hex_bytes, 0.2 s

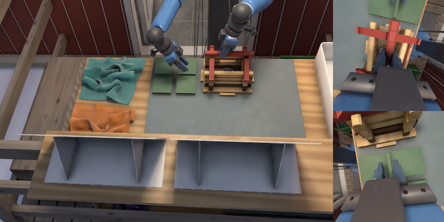R -6 1273 1124, 54 84 -4, -8 0 -100, 26. L 161 1172 1103, -26 96 1, 7 1 100, 19. Base. Camera 1366, -6 82 57, 100 7 0

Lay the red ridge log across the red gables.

7D6809834800800800BA27F57F38177F47F97FDFFF800800800
